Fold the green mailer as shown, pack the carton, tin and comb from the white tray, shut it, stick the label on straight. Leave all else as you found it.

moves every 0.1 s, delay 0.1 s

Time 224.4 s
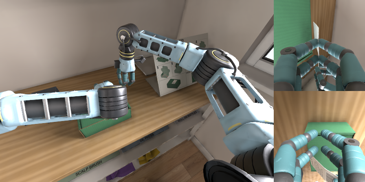C544 R482586360488599494548500412005t518490631i519510631m481511631r481490631e555544328 L462578336461559571472419552000t519503629i519493630m481494629r481504630e410543276

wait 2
L501505495500502500500t500484491i500527482m500526483r500474482e499497499
L502510493500503501500t500487494i500523486m500522487r500478486e497492498
L501512493t500490495i500520488m500519489r500481488e498489498
R497500497 L500511495t500491496i500517491m500516491r500483491e500490499
R481503492502500497500 L501509496t500492496i500515492m500514492r500485492e502492500
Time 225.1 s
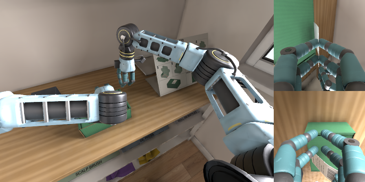C544 R482586360488599494548500412005t518490631i519510631m481511631r481490631e555544328 L463582335463558572474419552000t519504630i519493630m481493630r481504630e410541275

R462508485505500494500 L502510495t500493497i500514493m500513493r500487493e504494501
R448511480507500492500 L503512492i500513493m500513494
R443514476508500492500 L503515490t500493497i500512494m500512494r500488494
R447521474506500494500 L504518489r500489494
R455527474 L505520489t500494497m500511494e506501503
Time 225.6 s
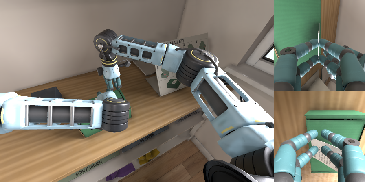C544 R465590354497600501548502412005t518490631i519510631m481511631r481490631e541543327 L464587332463558572474419552000t519504630i519493630m481493630r481504630e412539276

R471527480 L506520490i500511495m500511495e508495503
R486522489 L505519492
R496515495 L504513494499500501500r500490495
R500512498
Lt500494498
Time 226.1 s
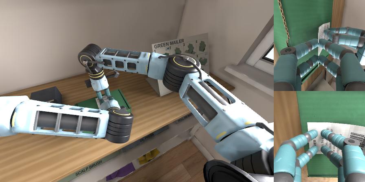C544 R456599348499600503548503412005t518490631i519510631m481510631r481490631e530546325 L465594329462558572474419553000t519504630i519492630m481493630r481504630e415539277

hold
hold
hold
Rr500499501 Lt500497499i500506498m500505498r500495498
Lt500501500i500501500m500501500r500501500
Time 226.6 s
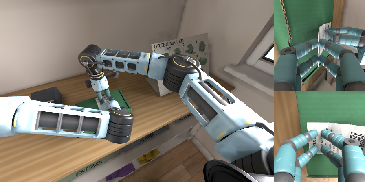C544 R456599348498600503548503412004t518490631i519510631m481510631r481490631e530546326 L465595330462559572475419553000t519504631i519492630m481493630r481505630e415539278

Ri500501501m500501501 Lt500502500i500498500m500498500r500502500
Lt500504500i500496500m500496500r500504500
Lt500511500i500491500m500490500r500509500
Li500491500m500489500
Rt500499501m500502501r500498501 Lt500507500i500494500m500489500
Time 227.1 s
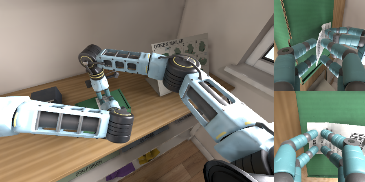C544 R455599348498600503548503412004t518490631i519510631m481510631r481490631e530546326 L465595330462559572475419553010t519512631i519486631m481486631r481511630e415539278

Lt500502500m500492500r500504501
L501499498m500494500
L502499496
L503499494m500498500
L505499490m500499500e504494501
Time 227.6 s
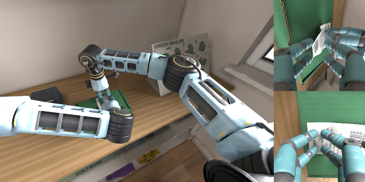C544 R456599348499600503548503412004t518490631i519510631m481510631r481490631e530546325 L465595329462558571475419553019t519516631i519481631m481477631r481516631e415539278

Ri500501501r500497501 L508498485m500501500e506488501
L509497480m500503500e508486501
L498494476496500496500i500502500m500506500
Ri500502501 L480487470487499490500m500506500
L461480467481499485500
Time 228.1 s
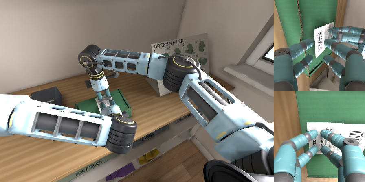C544 R455599348498600503548503412004t518490631i519510631m481510631r481490631e529546326 L467593322464561570473421555018t519516631i519482631m481481631r481516631e416535278

R500506500m500503501 L448476470478500484500
L441476475480501485500
L438476481481502486500
L436478485483502488500
Ri500503501r500497501 L435479488483501488500
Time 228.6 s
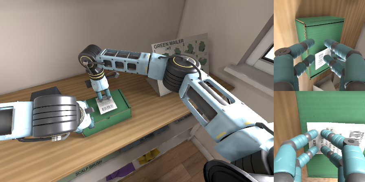C544 R456599348498600503548503412004t518490631i519510631m481510631r481490631e530546326 L446585311480585550459447574017t519516631i519483631m481484631r481516631e389534257

L445483491487501491500
L466489494492500494500
Rt501498501
hold
Rm500503502
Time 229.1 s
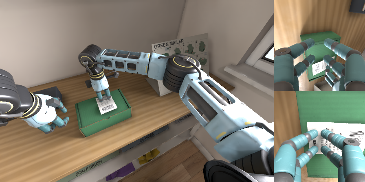C544 R456599348499600503548503412004t519490631i519510631m481510631r481490631e530546326 L430580307490592537455462581017t519516631i519483631m481484631r481516631e378537237

Rt500498501r500497502
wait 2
L500500501
L500501502
hold
Rt500497500m500504501
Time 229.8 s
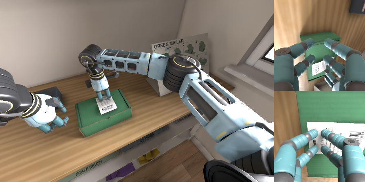C544 R455599348498600503548503412004t519490631i519510631m481510631r481490631e530547326 L430579307490592537455462581017t519516631i519483631m481484631r481516631e378537237

L500500500
Rr500496501
Rr500496501
R501505500t499500501
R501500500t499500500i500501500m500501500r500499500
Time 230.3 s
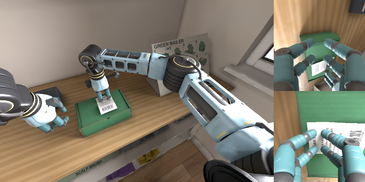C544 R456599348498600503548503412007t519488631i519510631m481510631r481490631e530547326 L429580307490592537455462581017t519516631i519483631m481484631r481516631e378537237

R502494499t500504499i500494498m500494498r500506498
R505491491t500507497i500489495m500489495r500511495
R510489483t500508496i500487494m500487494r500513494
R513495477t500498501i500504501m500504501r500496501
R514503477
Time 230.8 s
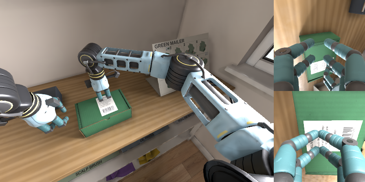C544 R458597344498600503548503412000t518492629i519505629m481506629r481494629e533545326 L430580307490592537455462581017t519516631i519483631m481484631r481516631e378536237

R510511484m500504502r500496502
R505514491i500503502
R502511496i500501501
R501505498
R501499498
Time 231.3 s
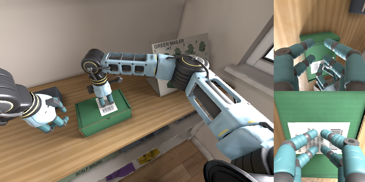C544 R460599340498600503548504412004t519489631i519510631m481510631r481490631e537547327 L430580307490592537455462581017t519516631i519483631m481484631r481516631e378537237

R502493496
R506490490t500501500
R510490483
R513497478
R513504477
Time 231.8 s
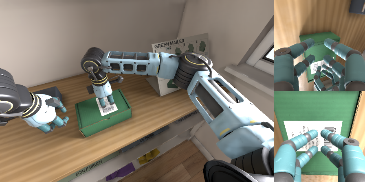C544 R462597336498600503548503412004t519490631i519510631m481510631r481490631e539546327 L430580307490592537455462581017t519516631i519483631m481484631r481516631e378536237

R509511484
R505514491
R502511496
hold
hold
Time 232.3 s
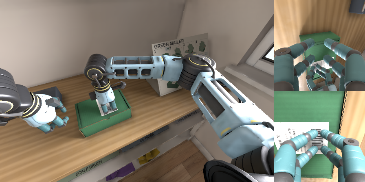C544 R465600332498600503548504412004t519490631i519509631m481510631r481489631e542547328 L430580307490592537455462581017t519516631i519483631m481484631r481516631e378537237

hold
R501499499t500486500i500515500m500515500r500487500 L500497500t500512500i500488500m500488500r500512500
R502491500t500474499i500528499m500527499r500475499 L500495500t500515500i500485500m500485500r500515500
R509474504t500472499i500530499m500530499r500472499 L501493500
R518458510t500487499i500515499m500515499r500485499 L501492499
R531456516501500502500t500500501i500502500m500502500r500497500 L502492498
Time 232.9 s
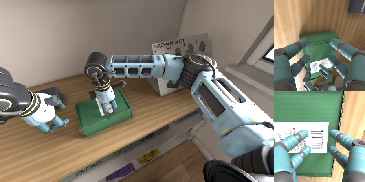C544 R465597332498600503548503412047t519468631i519531631m481530631r481470631e543546328 L430579307490592537455462581042t519529631i519471631m481472631r481528632e378536237

R541463523502499505500t500505501i500496501m500496501r500504501 L502492498
R547473529502499507500i500496501m500496501 L502493499
R550479532502499507500t500502500 L501493500
R552482533502500507500r500501500 L501494500
R552483533503500508500i500499500 L500494500
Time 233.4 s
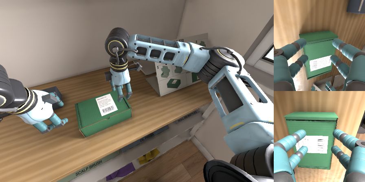C544 R481582342491599505548509413048t519468631i519532631m481532631r481468631e560541328 L430576307490592537455462581046t519531631i519469631m481469631r481531631e378535237

R552483533503500508500 L501494499
R549484531503499507500 L501495499
R536489522502499505500
L500498499
hold
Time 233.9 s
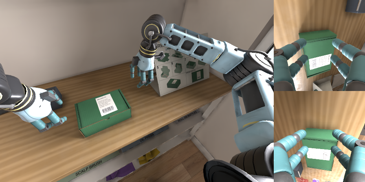C544 R500576356480598508548517414047t519468631i519532631m481532631r481469631e579543322 L430574307490592537455462581046t519531631i519469631m481469631r481531631e378534237

hold
hold
hold
hold
hold
L500499498
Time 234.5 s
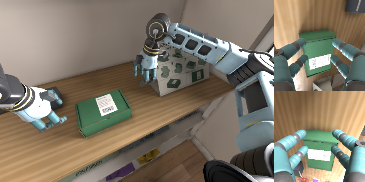C544 R502575357479598508548517414047t519468631i519532631m481532631r481469631e580543322 L430573307490592537455462581046t519531631i519469631m481469631r481531631e378534237

hold
hold
L501500498
hold
hold
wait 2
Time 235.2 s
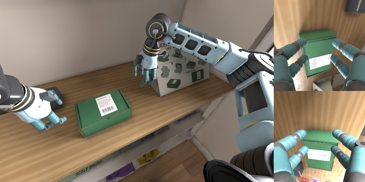C544 R502575357479598508548517414047t519468631i519532631m481532631r481469631e580543322 L430573307490592537455462581046t519531631i519469631m481469631r481531631e378534237

L500499499
hold
hold
hold
hold
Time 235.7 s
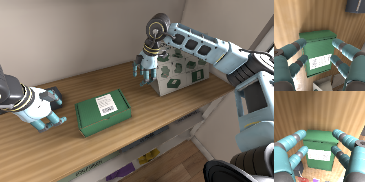C544 R502575357479598508548517414047t519468631i519532631m481532631r481469631e580543322 L430573307490592537455462581046t519531631i519469631m481469631r481531631e378534237

done
